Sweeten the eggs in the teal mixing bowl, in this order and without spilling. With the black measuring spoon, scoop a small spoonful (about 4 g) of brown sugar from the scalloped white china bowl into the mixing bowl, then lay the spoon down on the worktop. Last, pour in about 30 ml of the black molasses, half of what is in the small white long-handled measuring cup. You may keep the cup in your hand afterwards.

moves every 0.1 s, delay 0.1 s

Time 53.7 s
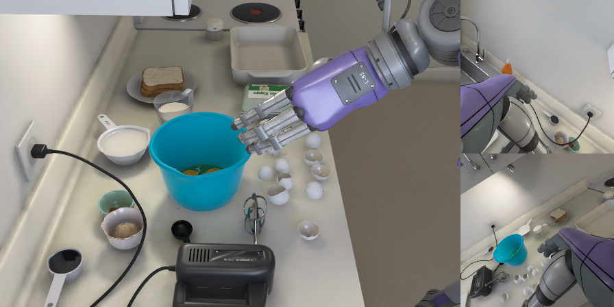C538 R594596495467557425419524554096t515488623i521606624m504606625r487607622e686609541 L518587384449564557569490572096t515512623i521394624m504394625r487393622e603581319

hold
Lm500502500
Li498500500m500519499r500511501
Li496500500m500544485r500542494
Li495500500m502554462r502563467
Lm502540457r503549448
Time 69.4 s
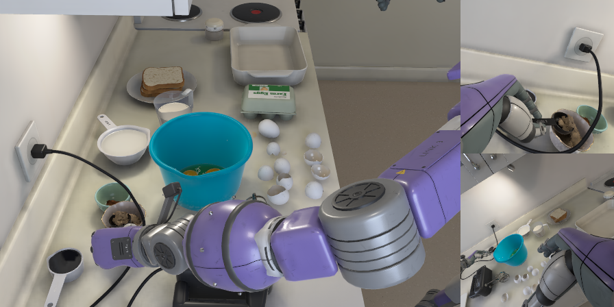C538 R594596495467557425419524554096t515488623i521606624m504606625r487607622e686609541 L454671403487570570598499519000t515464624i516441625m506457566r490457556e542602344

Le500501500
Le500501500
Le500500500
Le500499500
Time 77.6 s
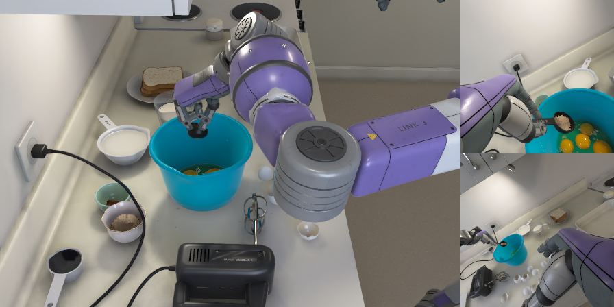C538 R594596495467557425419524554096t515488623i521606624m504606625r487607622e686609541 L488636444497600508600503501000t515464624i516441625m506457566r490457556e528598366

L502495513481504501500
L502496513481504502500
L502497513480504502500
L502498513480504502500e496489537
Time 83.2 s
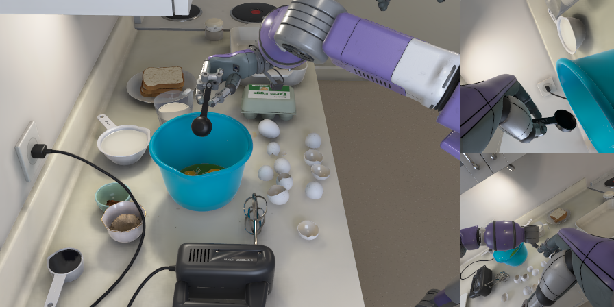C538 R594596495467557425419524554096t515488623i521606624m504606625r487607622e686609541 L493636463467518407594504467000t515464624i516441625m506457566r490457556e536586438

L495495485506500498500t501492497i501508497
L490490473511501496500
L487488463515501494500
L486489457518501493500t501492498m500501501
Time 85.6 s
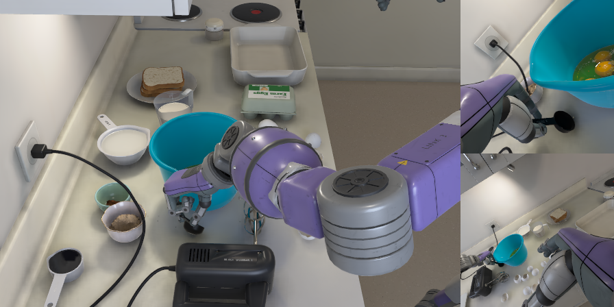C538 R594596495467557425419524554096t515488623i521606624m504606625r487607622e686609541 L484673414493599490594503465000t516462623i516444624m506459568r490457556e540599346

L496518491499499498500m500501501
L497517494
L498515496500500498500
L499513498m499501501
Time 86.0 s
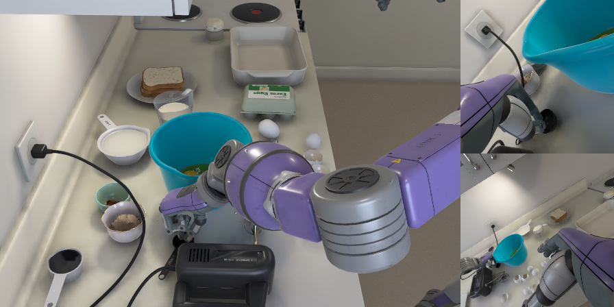C538 R594596495467557425419524554096t515488623i521606624m504606625r487607622e686609541 L483679412495599489594500465000t516459623i517446623m506460568r490457556e539600347

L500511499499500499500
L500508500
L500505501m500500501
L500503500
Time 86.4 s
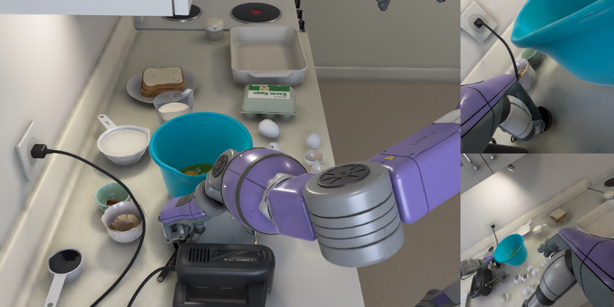C538 R594596495467557425419524554096t515488623i521606624m504606625r487607622e686609541 L482684411497599488594499465000t516458622i517446623m505461569r490457556e538600349

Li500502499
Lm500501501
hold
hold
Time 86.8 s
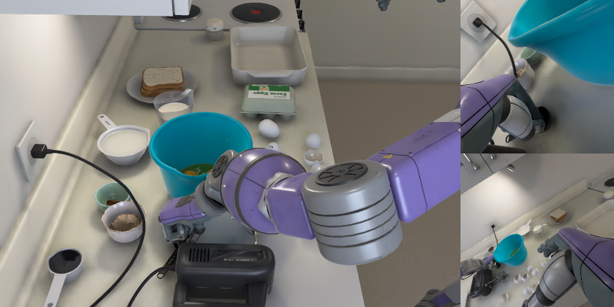C538 R594596495467557425419524554096t515488623i521606624m504606625r487607622e686609541 L482684411497599488594499465000t516458622i517446623m506462570r490457556e538600350

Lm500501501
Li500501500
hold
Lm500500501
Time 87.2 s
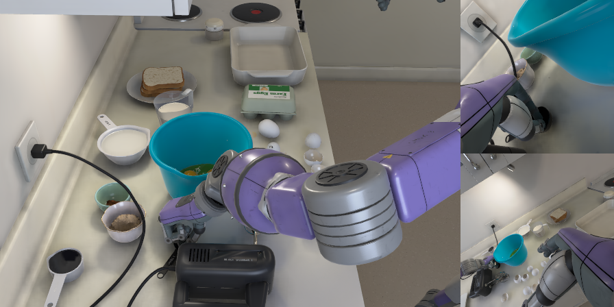C538 R594596495467557425419524554096t515488623i521606624m504606625r487607622e686609541 L482684411497599488594499465000t516458622i517446623m506463572r490457556e538600350

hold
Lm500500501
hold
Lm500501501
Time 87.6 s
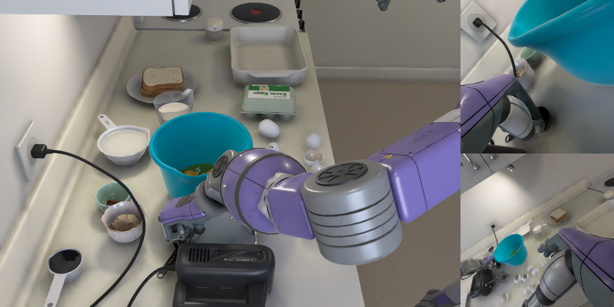C538 R594596495467557425419524554096t515488623i521606624m504606625r487607622e686609541 L482684411497599488594499465000t516457622i517446623m506463572r490457556e538600350

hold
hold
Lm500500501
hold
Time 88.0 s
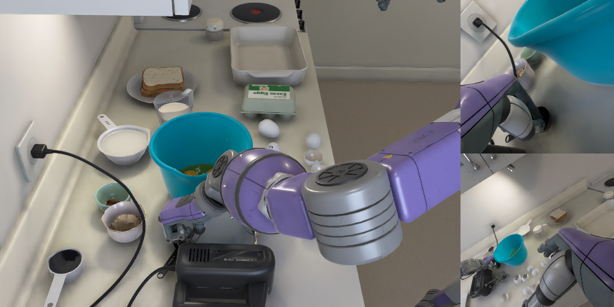C538 R594596495467557425419524554096t515488623i521606624m504606625r487607622e686609541 L482684411497599488594499465000t516457622i517446623m506464573r490457556e538600350

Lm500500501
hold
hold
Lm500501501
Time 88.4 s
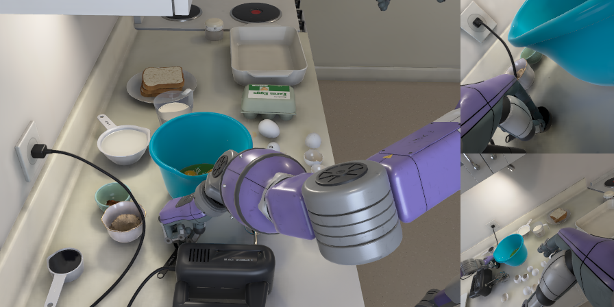C538 R594596495467557425419524554096t515488623i521606624m504606625r487607622e686609541 L482684411497599488594499465000t516457622i517446623m506464574r490457556e538600350

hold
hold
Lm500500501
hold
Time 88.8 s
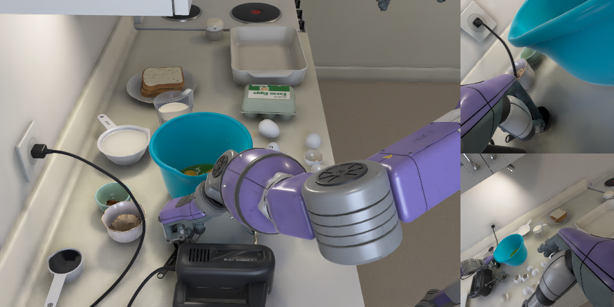C538 R594596495467557425419524554096t515488623i521606624m504606625r487607622e686609541 L482684411497599488594499465000t516457622i517446623m506465575r490457556e538600350

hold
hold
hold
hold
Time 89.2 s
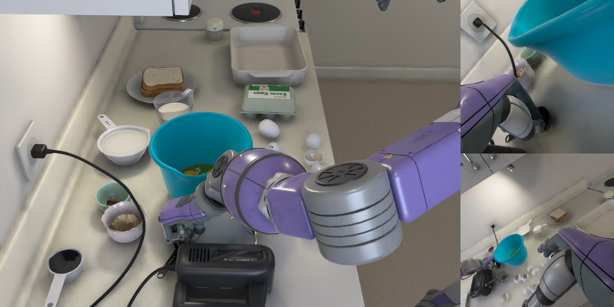C538 R594596495467557425419524554096t515488623i521606624m504606625r487607622e686609541 L482684411497599488594499465000t516457622i517446623m506465575r490457556e538600350

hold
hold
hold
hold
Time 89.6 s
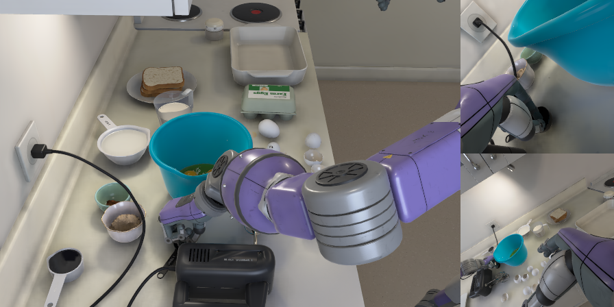C538 R594596495467557425419524554096t515488623i521606624m504606625r487607622e686609541 L482684411497599488594499465000t516457622i517446623m506465575r490457556e538600350

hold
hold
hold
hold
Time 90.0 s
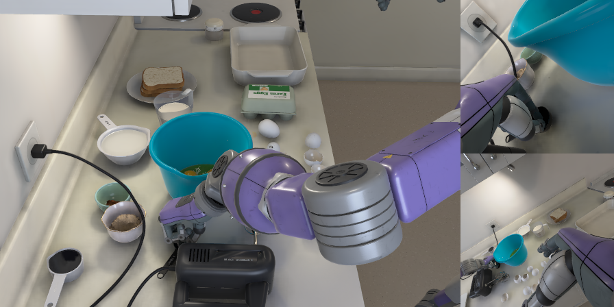C538 R594596495467557425419524554096t515488623i521606624m504606625r487607622e686609541 L482684411497599488594499465000t516457622i517446623m506465575r490457556e538600350

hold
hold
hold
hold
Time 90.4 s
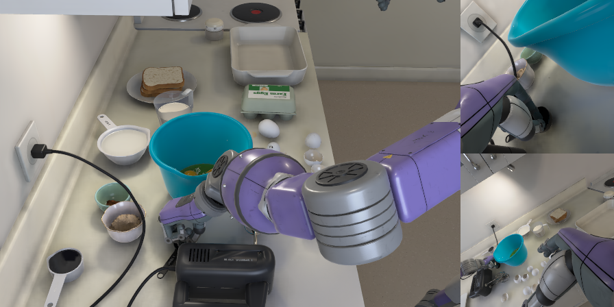C538 R594596495467557425419524554096t515488623i521606624m504606625r487607622e686609541 L482684411497599488594499465000t516457622i517446623m506465575r490457556e538600350

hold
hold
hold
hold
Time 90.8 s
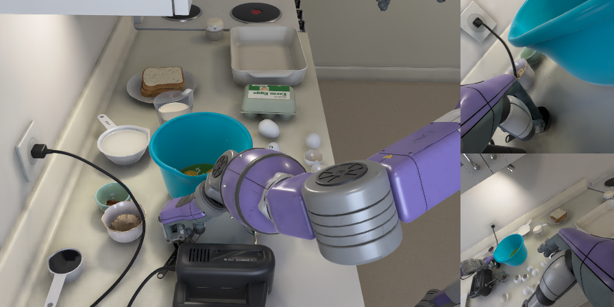C538 R594596495467557425419524554096t515488623i521606624m504606625r487607622e686609541 L482684411497599488594499465000t516457622i517446623m506465575r490457556e538600350

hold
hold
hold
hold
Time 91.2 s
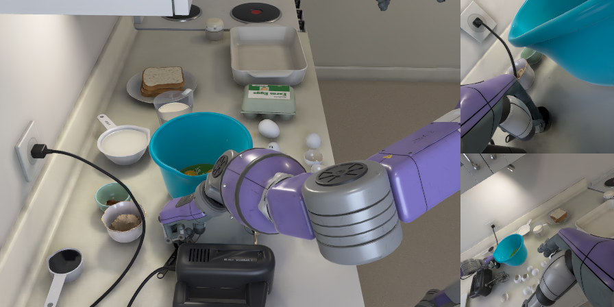C538 R594596495467557425419524554096t515488623i521606624m504606625r487607622e686609541 L482684411497599488594499465000t516457622i517446623m506465575r490457556e538600350

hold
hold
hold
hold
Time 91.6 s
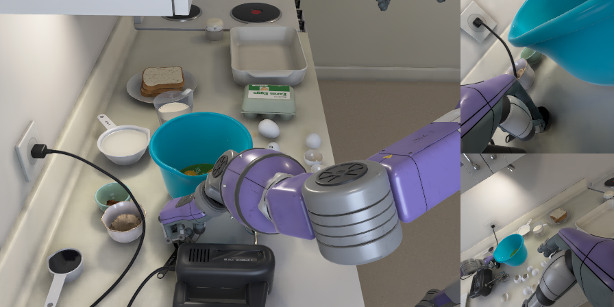C538 R594596495467557425419524554096t515488623i521606624m504606625r487607622e686609541 L482684411497599488594499465000t516457622i517446623m506465575r490457556e538600350

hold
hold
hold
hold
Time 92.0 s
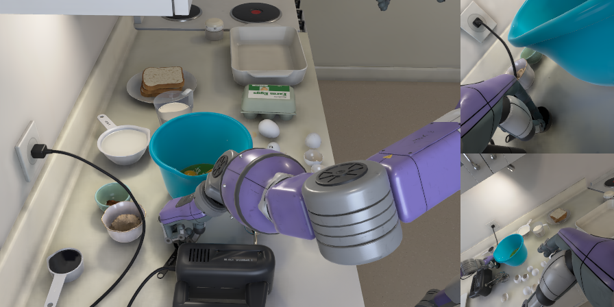C538 R594596495467557425419524554096t515488623i521606624m504606625r487607622e686609541 L482684411497599488594499465000t516457622i517446623m506465575r490457556e538600350

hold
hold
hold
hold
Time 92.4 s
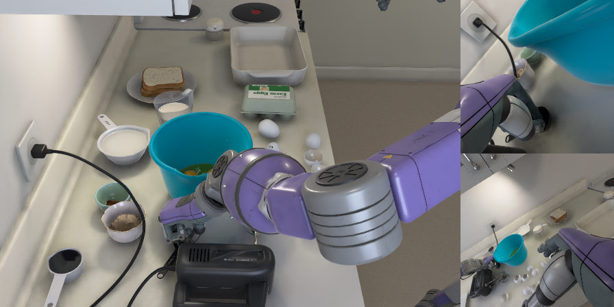C538 R594596495467557425419524554096t515488623i521606624m504606625r487607622e686609541 L482684411497599488594499465000t516457622i517446623m506465575r490457556e538600350

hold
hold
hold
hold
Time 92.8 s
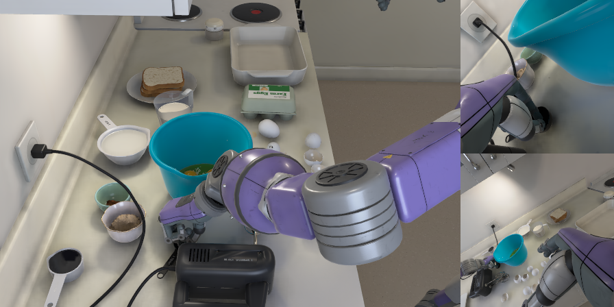C538 R594596495467557425419524554096t515488623i521606624m504606625r487607622e686609541 L482684411497599488594499465000t516457622i517446623m506465575r490457556e538600350

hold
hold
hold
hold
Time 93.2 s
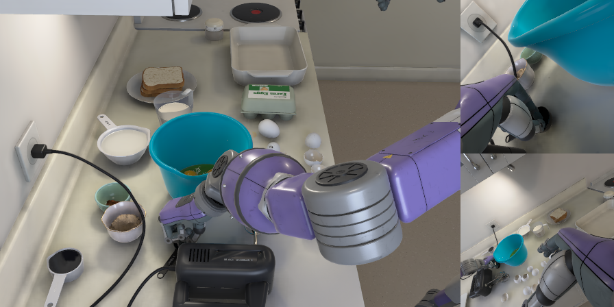C538 R594596495467557425419524554096t515488623i521606624m504606625r487607622e686609541 L482684411497599488594499465000t516457622i517446623m506465575r490457556e538600350

L500490499t499514502i498488502m500495500r500502507
L499477499t499519502i498479502
L495466500499502501500t499523502i499478502m500496500
L489463499496504502500t500521500i500481500m500498500r500501505
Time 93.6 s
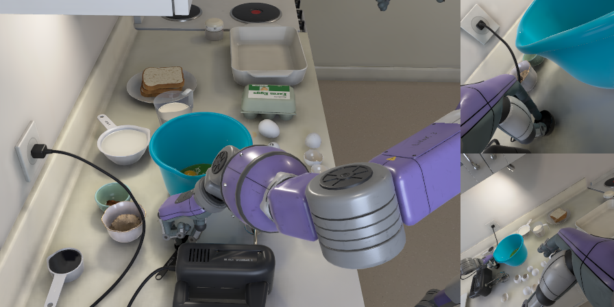C538 R594596495467557425419524554096t515488623i521606624m504606625r487607622e686609541 L482678411497599488594499465011t515472624i515431625m506461575r490459562e540599347

L480463499493506505500t500519500i500485500m500498500
L472465498490507507500t500517500i500486500m500496499
L467471497488509508500m500497499
L464478496487510509500t500506500
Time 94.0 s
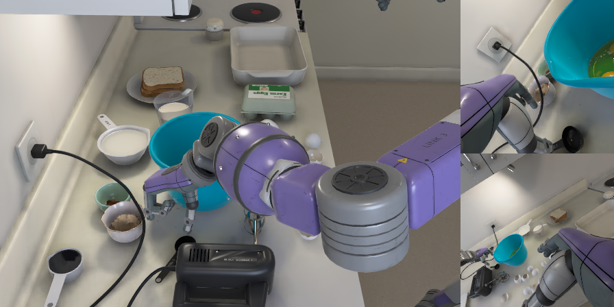C538 R594596495467557425419524554096t515488623i521606624m504606625r487607622e686609541 L474665410489597480591501459043t515493624i515412625m506458575r490460566e539598347

L463487495487511509500
L464495495488511509500
L464502493487511509500
L463508492487510510500
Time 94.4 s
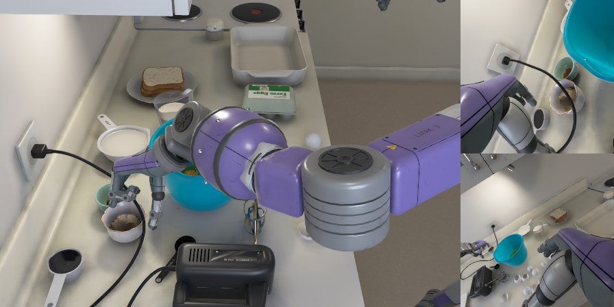C538 R594596495467557425419524554096t515488623i521606624m504606625r487607622e686609541 L457659407472589464582503443052t515499624i515408625m506456574r490460566e534596354

L462513491488510510500
L462517490488511510500
L463521490488510509500
L465524491489509508500
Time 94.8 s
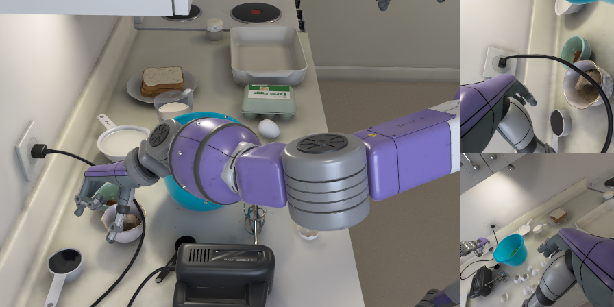C538 R594596495467557425419524554096t515488623i521606624m504606625r487607622e686609541 L443663404457578456574503433052t515499624i515408625m506456574r490460566e531597360

L473524493492507506500
L481524494494505505500
L491518497497503503500
L497513499
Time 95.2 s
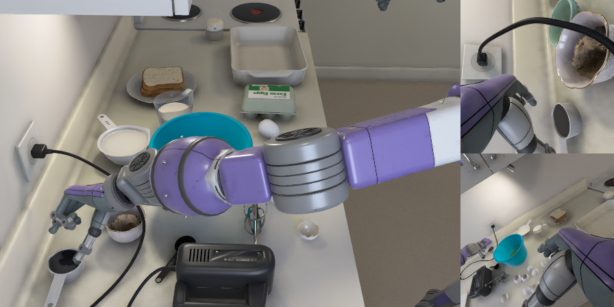C538 R594596495467557425419524554096t515488623i521606624m504606625r487607622e686609541 L430672401445568451566500425052t515499624i515408625m506456574r490460566e527602370

L500506499
L500503500
hold
hold
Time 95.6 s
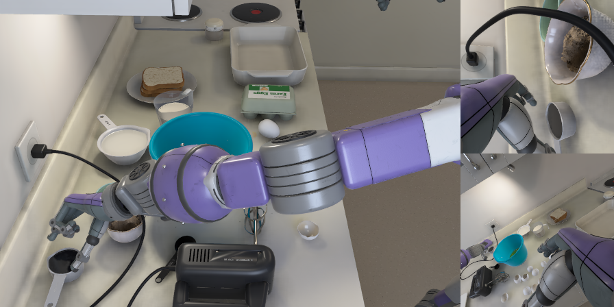C538 R594596495467557425419524554096t515488623i521606624m504606625r487607622e686609541 L430675400444567451566500424052t515499624i515408625m506456574r490460566e527604371

hold
hold
hold
hold
